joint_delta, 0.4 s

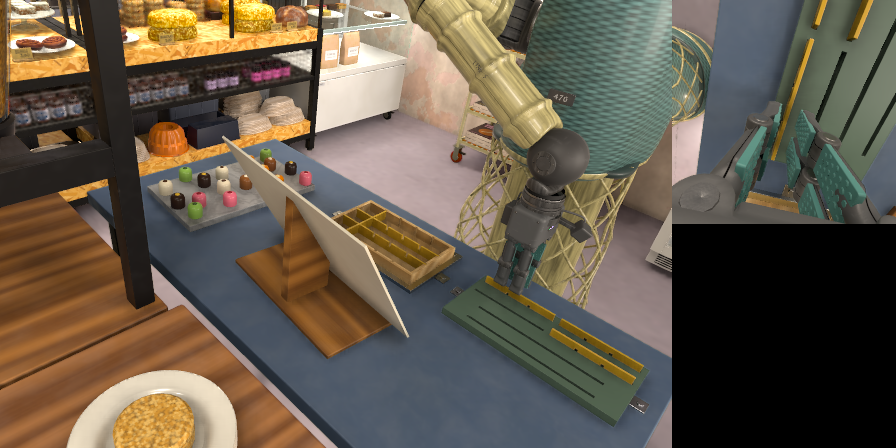R joints 110 10 58 99 -72 -60 -4, 679 128 55, 0 0 -100, 99 -13 0, 18. Torso joints 659. Camera 1457 271 586, -69 -48 -54, -61 78 10

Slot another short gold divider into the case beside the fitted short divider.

R491494489497492514504500
